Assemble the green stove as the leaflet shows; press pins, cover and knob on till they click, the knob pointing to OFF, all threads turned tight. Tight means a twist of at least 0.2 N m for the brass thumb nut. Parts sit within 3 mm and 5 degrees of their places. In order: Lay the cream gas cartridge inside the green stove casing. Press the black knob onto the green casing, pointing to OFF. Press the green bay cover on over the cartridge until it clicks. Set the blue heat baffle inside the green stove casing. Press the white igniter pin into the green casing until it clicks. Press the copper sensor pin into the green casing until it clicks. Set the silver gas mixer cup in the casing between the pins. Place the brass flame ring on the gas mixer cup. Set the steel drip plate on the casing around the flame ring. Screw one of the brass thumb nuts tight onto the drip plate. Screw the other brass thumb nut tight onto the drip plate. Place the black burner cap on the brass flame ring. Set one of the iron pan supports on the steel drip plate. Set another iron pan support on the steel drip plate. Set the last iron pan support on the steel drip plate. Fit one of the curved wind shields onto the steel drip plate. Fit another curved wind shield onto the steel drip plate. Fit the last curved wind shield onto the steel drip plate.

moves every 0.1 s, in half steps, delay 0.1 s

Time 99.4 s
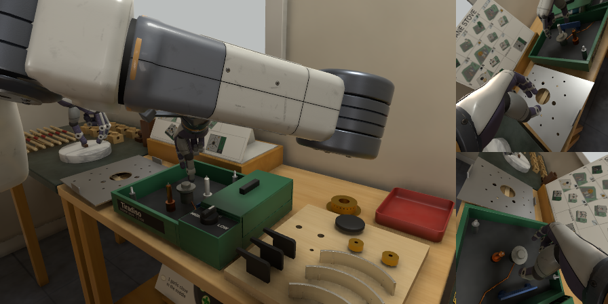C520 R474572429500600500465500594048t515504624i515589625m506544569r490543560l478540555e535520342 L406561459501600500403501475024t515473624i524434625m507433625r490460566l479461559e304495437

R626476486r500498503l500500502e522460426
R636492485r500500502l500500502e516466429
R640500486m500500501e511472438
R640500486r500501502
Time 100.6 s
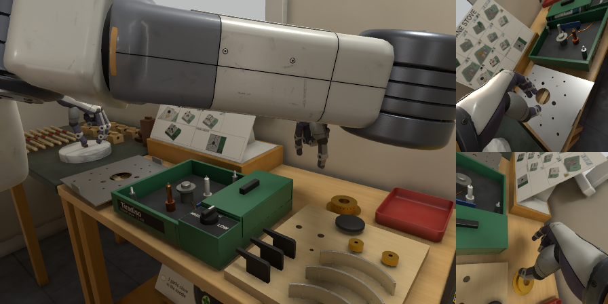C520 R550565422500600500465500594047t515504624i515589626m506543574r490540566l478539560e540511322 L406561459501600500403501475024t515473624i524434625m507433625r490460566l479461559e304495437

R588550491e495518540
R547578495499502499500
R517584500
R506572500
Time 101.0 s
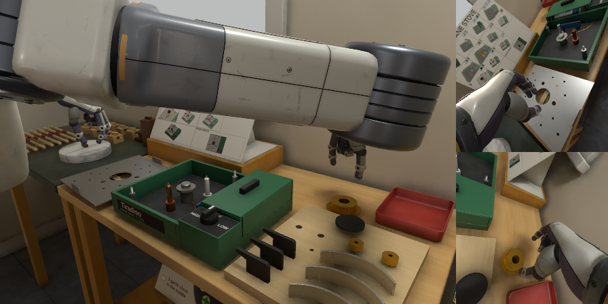C520 R568574420499600500465500594047t515504624i515589626m506543574r490540566l478539560e539514330 L406561459501600500403501475024t515473624i524434625m507433625r490460566l479461559e304495437

R500542500
R499518499
R500502500
hold
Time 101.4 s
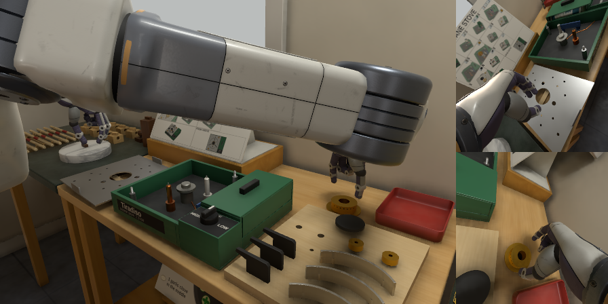C520 R569584420500600499466500594047t515504624i515589626m506543574r490540566l478539560e538518332 L406561459501600500403501475024t515473624i524434625m507433625r490460566l479461559e304495437

hold
R501524501
R503546500
R501558501
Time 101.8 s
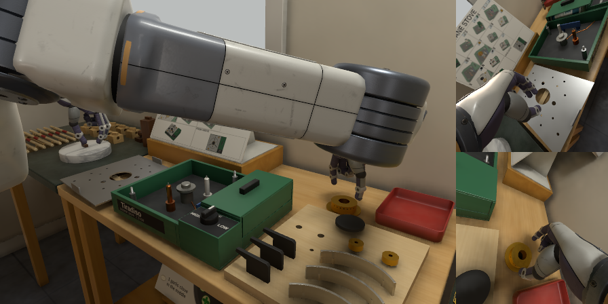C520 R569586420500600499466501594047t515504624i515589626m506543574r490540566l478539560e538519333 L406561459501600500403501475024t515473624i524434625m507433625r490460566l479461559e304495437

R501548501
R500528500
R500510500
hold
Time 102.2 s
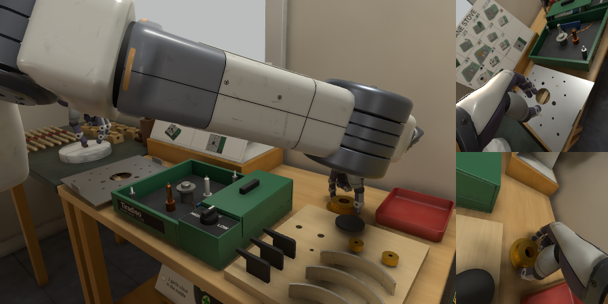C520 R569594421500600499466501594047t515504624i515589626m506543574r490540566l478539560e536523336 L406561459501600500403501475024t515473624i524434625m507433625r490460566l479461559e304495437

R500500500
hold
Rt500505500i500496500
hold
Ri500496500
Rt500504500i500496500
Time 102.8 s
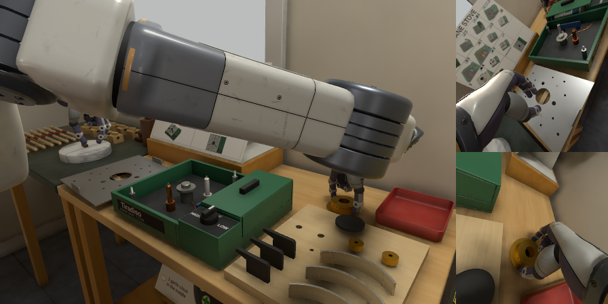C520 R569594421500600499466501594041t515508624i515585626m506543574r490540566l478539560e536523336 L406561459501600500403501475024t515473624i524434625m507433625r490460566l479461559e304495437

Rt500504500i500496500
Rt500504500i500496500
Rt500504500i500495500
Rt500499500
Rt500502500
Rt501510499i501490499m500500498r500500498l501500498
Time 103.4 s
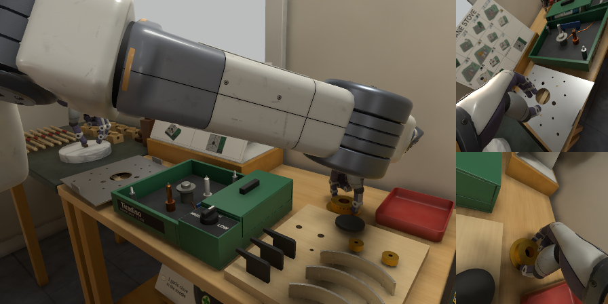C520 R569594421500600499466501594036t515511625i515581626m506543574r490540566l478539560e536523336 L406561459501600500403501475024t515473624i524434625m507433625r490460566l479461559e304495437

Rt501519498i502483498m500500497r500500497
Rt501521497i502481497m500500497l501500497
Rt501522496i502479496m500500497r500500497
Rm500500497r500500497l501500498
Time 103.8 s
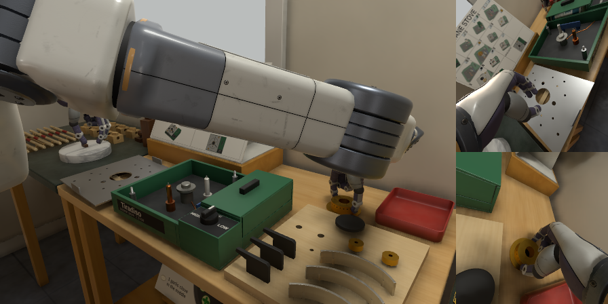C520 R569594420500600499466501594033t515513624i515579626m507543571r490540563l479539557e536523336 L406561459501600500403501475024t515473624i524434625m507433625r490460566l479461559e304495437

R500484500t501521497m500500497l501501498
R500454500m500500497r500500497l500500498
R500416500e515458476
R497386500m500500497r500501497l500500498e518446473
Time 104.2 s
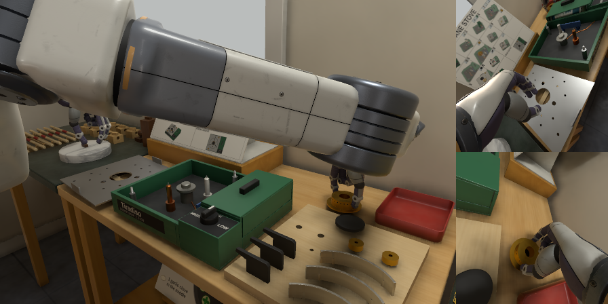C520 R569589421500600499466501594033t515513624i515579625m507544567r490540560l479540555e536522334 L406561459501600500403500475024t515473624i524434625m507433625r490460566l479461559e304495437

R477380500e517446463
R443394506m500500497r500501498l500501498e512456456
R404428509e510468456
R374462514m500501498r500501498l500501498e504480456
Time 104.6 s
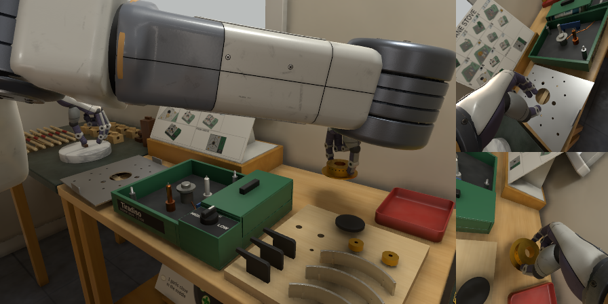C520 R560567422501600500466501594033t515513624i515579625m507544564r490541558l478540552e540511325 L406561459501600500403501475024t515473624i524434625m507433625r490460566l479461559e304495437

R359490512e501492467
R353498515501498501500e501492484
R353500515r499502499l500501500
R352500517
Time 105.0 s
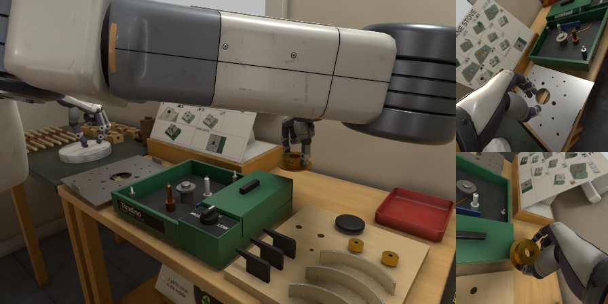C520 R532565424501600500465500594034t515513624i515579625m507545563r490542556l478541551e540509321 L406561459501600500403501475024t515473624i524434625m507433625r490460566l479461559e304495437

R353498515
R352500514
R352500514
R353500515
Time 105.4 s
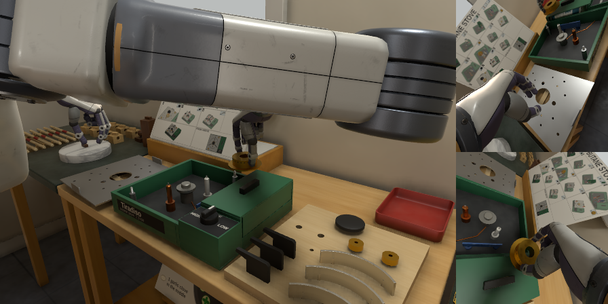C520 R506565426501600500465500594034t515513624i515579625m507545563r490543556l478542551e540510325 L406561459501600500403501475024t515473624i524434625m507433625r490460566l479461559e304495437

R356504515e488522572
R362516515e482528578
R393534512
R435554506
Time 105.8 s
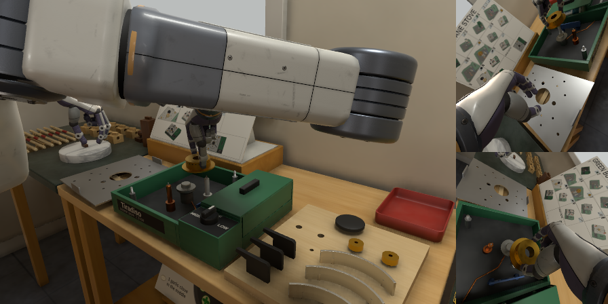C520 R479567429501600500465500594034t515513624i515579625m507545563r490543556l478542551e538515338 L406561459501600500403501475024t515473624i524434625m507433625r490460566l479461559e304495437

R473552502
R494532500
hold
hold
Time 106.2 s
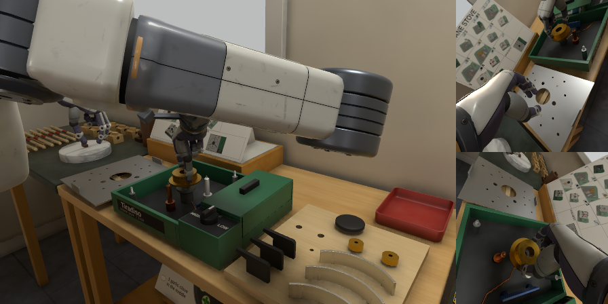C520 R473576429500600500465500594034t515513624i515579625m507545563r490543556l478542551e535521343 L406561459500600500403501476024t515473624i524434625m507433625r490460566l479461559e304495437

hold
hold
R501498499
R501502499499500501500
R500508497
